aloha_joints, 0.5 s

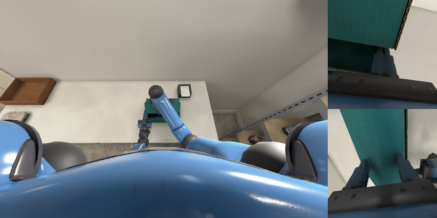R joints -36 16 102 -7 -108 -57, 474 42 212, 20 0 -98, -98 0 -20, 61. L joints -27 -22 88 -130 -36 136, 453 138 138, 100 -1 0, 1 100 0, 2. Torso joints 811. Base. Head 0 63. Camera 93 0 897, 46 0 -89, 0 -100 0
[-0.471, -0.391, 1.529, -2.268, -0.625, 2.376, 0.03, -0.636, 0.279, 1.775, -0.128, -1.885, -0.987, 0.65, 0.811, 0.000, 0.000, 0.000, 0.000, 1.098]

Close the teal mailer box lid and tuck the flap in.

[-0.471, -0.391, 1.528, -2.270, -0.624, 2.382, 0.04, -0.620, 0.299, 1.730, -0.112, -1.878, -0.995, 0.65, 0.811, 0.000, 0.000, 0.000, 0.000, 1.098]
